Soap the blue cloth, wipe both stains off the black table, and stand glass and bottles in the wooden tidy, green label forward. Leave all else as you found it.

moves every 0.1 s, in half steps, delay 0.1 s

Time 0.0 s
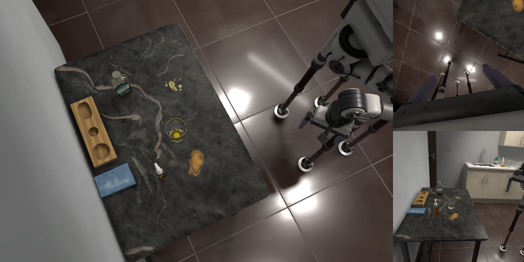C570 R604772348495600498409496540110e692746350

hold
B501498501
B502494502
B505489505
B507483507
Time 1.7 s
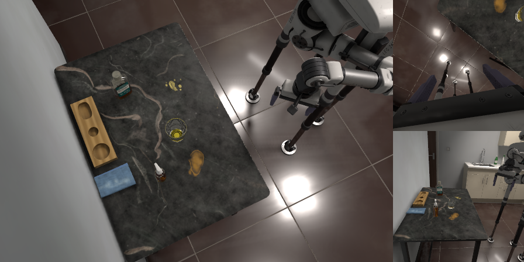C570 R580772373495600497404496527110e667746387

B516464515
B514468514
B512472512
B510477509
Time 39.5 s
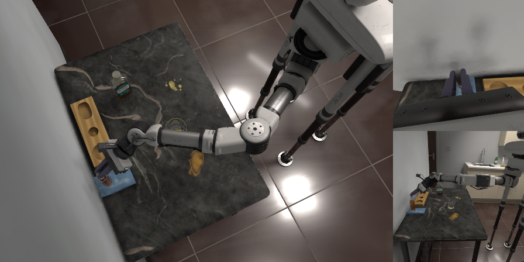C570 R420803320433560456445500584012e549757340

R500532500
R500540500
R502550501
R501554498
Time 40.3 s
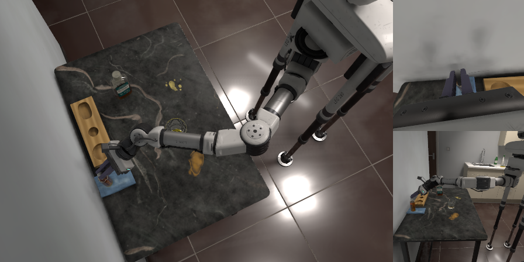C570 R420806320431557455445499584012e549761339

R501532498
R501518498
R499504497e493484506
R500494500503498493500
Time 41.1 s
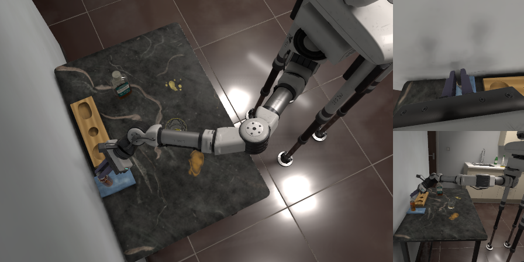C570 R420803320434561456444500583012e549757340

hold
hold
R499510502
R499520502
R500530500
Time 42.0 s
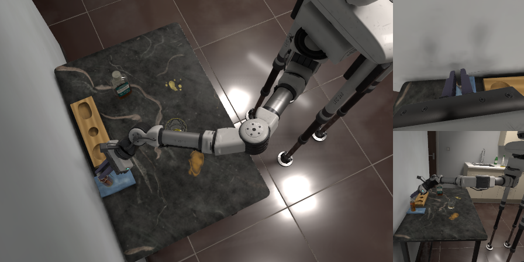C570 R420806320432558455445500583012e549760340

hold
R501542498
R501538498
R501528498
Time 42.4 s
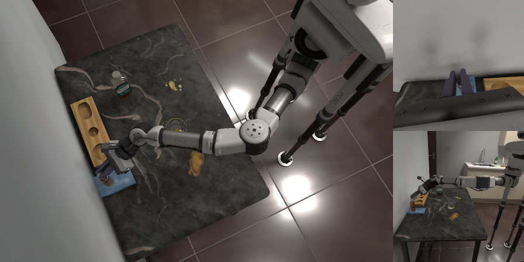C570 R420806320432557455445500583012e549760339

R501516498
R500504500
R501494498
R501488498
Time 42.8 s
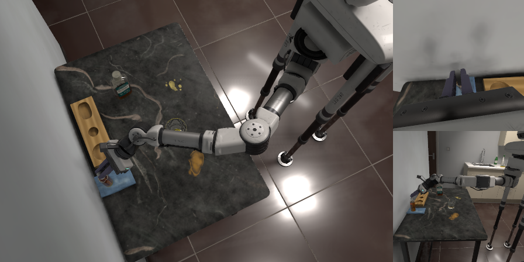C570 R420804320433559455445500583012e549758340

R499484497
R500484500
hold
hold
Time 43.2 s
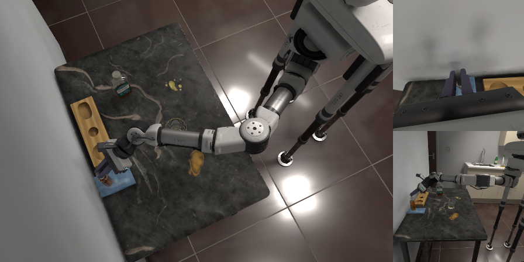C570 R420802320434561456445500583012e549757340

hold
R500488500500502500500
R500476504500504500500
R506462527500512500500
R512458553500520500500
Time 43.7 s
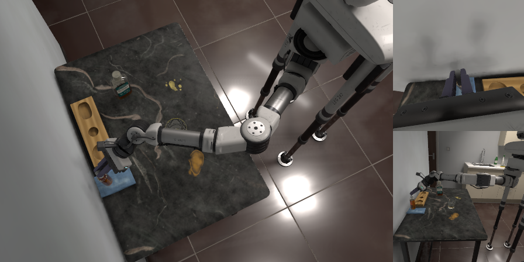C570 R421796323431561460449500586012e550754339

R521466583500526500500e532468485
R526478602500528500500e534472486
R529494615500528500500e531480487
R531504615502528501500
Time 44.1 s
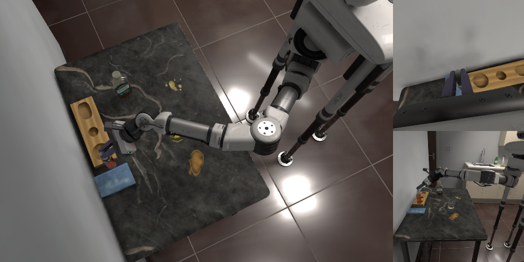C570 R425792341426560472465500594012e557749337

R530516613502530501500
R528530608500530500500
R522546581500528500500
R514554554501522498500
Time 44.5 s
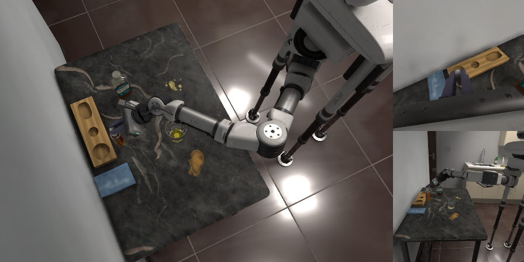C570 R431799363421560489486500599012e560751334

R507548525501514498500e502524494
R502534510500506500500e498512499
R502518501e501510498
R500506500e500502500
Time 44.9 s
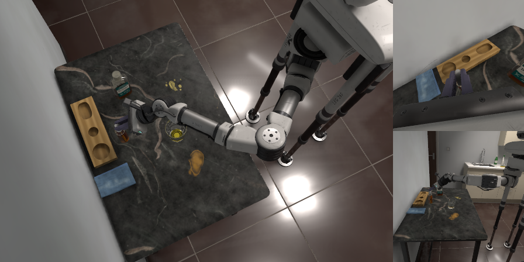C570 R432805366421560492490500600012e560755334

hold
hold
R500502500500500500524
hold
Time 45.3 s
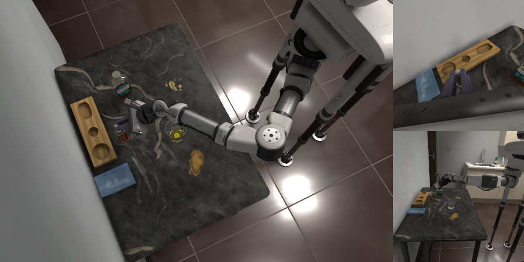C570 R432805366421560492490500600012e560755334

hold
hold
hold
hold
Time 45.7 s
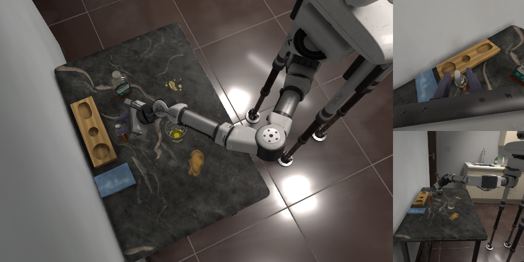C570 R432805366421560492490500600036e560755334

hold
R504492500
R513482501500500500526
R526466500500498500500
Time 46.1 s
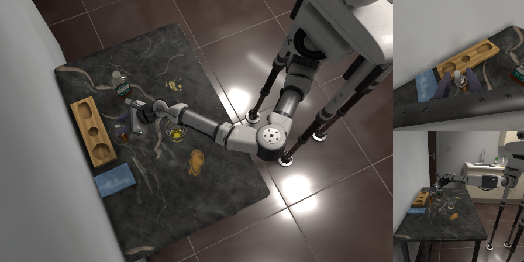C570 R434803366421560492490500600036e561754333

R536456496500494500500
R545458482500488500500
R545470465500484500500
R537496440500482500500
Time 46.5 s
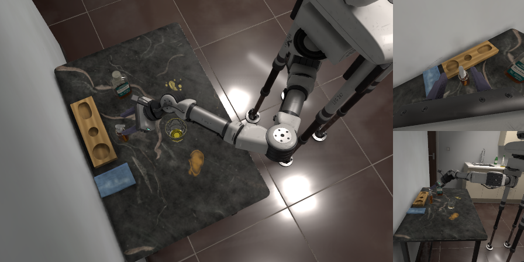C570 R442796362421560487483500599062e569749331

R523522421499482502500e535514484
R504542408499480502500e518528488
R490548407499480502500e501534494
R472552412500482500500e485536500
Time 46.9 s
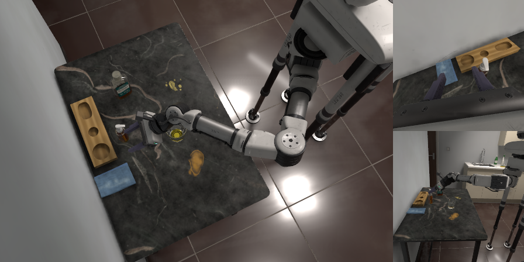C570 R444803345423559476470500595062e573754329

R464550417500482500500e474536504
R461544427500484500500e466538507
R466534442499486502500e466530509
R474524459499490502500
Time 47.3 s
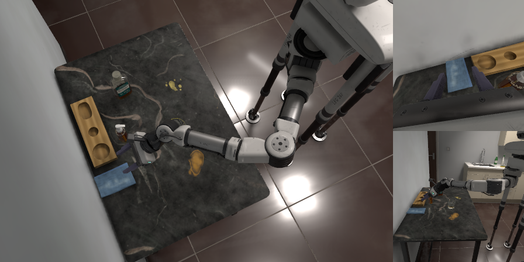C570 R435812328426559467459500591062e567761330

R484514476
R492506488
hold
hold
